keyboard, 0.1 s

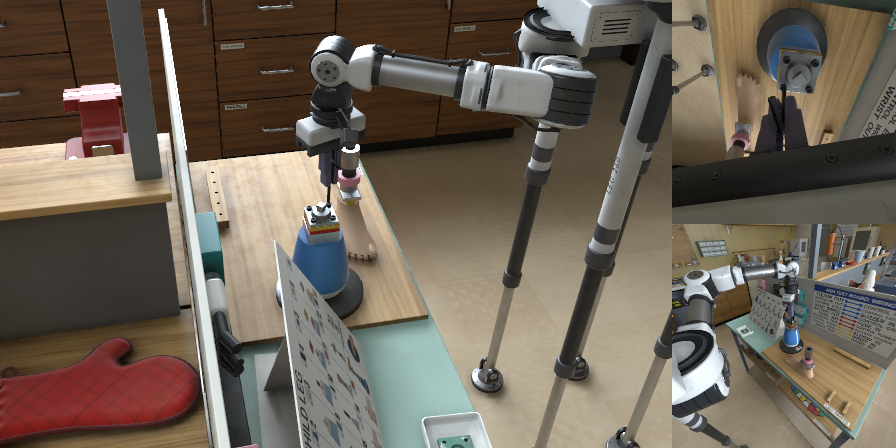R 10 795 1143, -1 100 1, -84 0 -54, 4. Base. Camera 1865, 2 62 79, 100 -3 0

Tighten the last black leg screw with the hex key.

> f2 q2 x4
